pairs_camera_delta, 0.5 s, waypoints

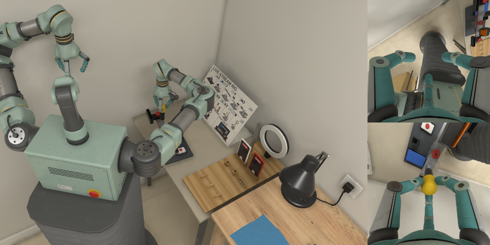R -110 -82 1527, -5 70 71, -94 21 -27, 28, tips 0 -21 146, 20 11 146, -20 12 146. L -452 -201 1202, -6 69 72, 83 -37 42, 59, tips 0 38 139, 32 -19 139, -32 -19 139. Base. Camera 1340, 6 -68 -73

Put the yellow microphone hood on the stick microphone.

R: position x=+0 y=+9 z=+9 rotation rx=+0.0 ry=+0.0 rz=+0.0 grip=-14 thumb thumb_x=+0 thumb_y=+0 thumb_z=+0 index index_x=-1 index_y=-1 index_z=+0 middle middle_x=+1 middle_y=+0 middle_z=-1 | L: position x=+0 y=+0 z=+0 grip=+1 thumb thumb_x=+0 thumb_y=+0 thumb_z=+0 index index_x=+0 index_y=+0 index_z=+0 middle middle_x=+0 middle_y=+0 middle_z=+0 | base forward=+0 left=+0 turn_left=+0.0
